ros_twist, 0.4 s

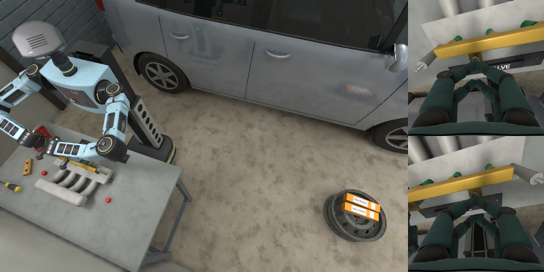R 343 -78 960, -20 5 -98, -23 -97 0, 0, tips 19 -5 131, 19 7 131, -19 6 131, -19 -6 131. L 346 74 960, -20 5 -98, -22 -98 0, 0, tips 19 6 130, 19 -5 131, -19 -6 130, -19 5 131. Base. Camera 501 870 1950, -42 -21 -88, -33 94 -6

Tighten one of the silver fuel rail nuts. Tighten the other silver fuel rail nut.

right_twist: {linear: {x: 0.011, y: -0.028, z: 0.002}, angular: {x: 0.00, y: 0.00, z: 1.70}}
right_gripper: {position: 0.000}
right_thumb: {thumb_x: 0.000, thumb_y: 0.000, thumb_z: 0.000}
right_index: {index_x: 0.000, index_y: 0.003, index_z: 0.002}
right_middle: {middle_x: 0.000, middle_y: 0.000, middle_z: 0.000}
right_ring: {ring_x: 0.000, ring_y: -0.003, ring_z: 0.002}
left_twist: {linear: {x: 0.012, y: -0.029, z: 0.000}, angular: {x: 0.01, y: -0.01, z: 1.68}}
left_gripper: {position: 0.000}
left_thumb: {thumb_x: 0.000, thumb_y: 0.021, thumb_z: 0.008}
left_index: {index_x: 0.000, index_y: -0.032, index_z: 0.016}
left_middle: {middle_x: 0.000, middle_y: -0.032, middle_z: 0.016}
left_ring: {ring_x: 0.000, ring_y: 0.032, ring_z: 0.016}
cmd_vel: {linear: {x: 0.000, y: 0.000}, angular: {z: 0.000}}
